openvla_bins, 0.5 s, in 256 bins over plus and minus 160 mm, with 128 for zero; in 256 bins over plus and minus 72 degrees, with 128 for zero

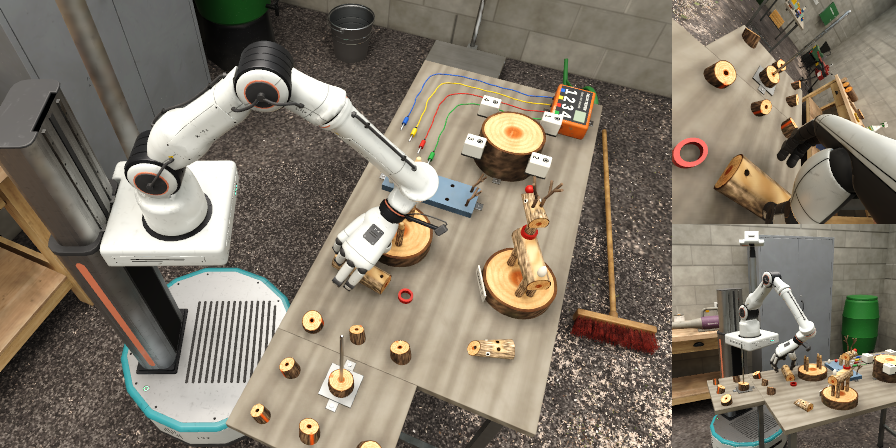R 52 115 1328, -23 42 88, -63 62 -46, 69, tips 21 21 177, 33 111 178, 9 110 178, -14 57 94, -31 55 84. Base. Camera 2026, 0 -60 -80

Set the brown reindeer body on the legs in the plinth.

131 124 134 128 125 125 123 129 129 128 128 128 128 128 128 128 128 128 128 128 128 128 128 128 128
